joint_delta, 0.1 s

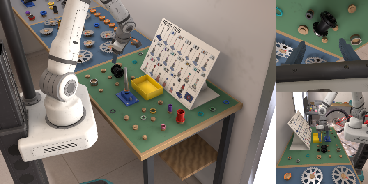R joints -42 28 118 37 35 49, 360 378 127, -18 31 -94, -62 -77 -14, 74. Torso joints 536. Camera 106 -1068 1023, 19 77 -61, 97 -26 -3

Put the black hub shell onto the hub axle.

R516506538631461519500
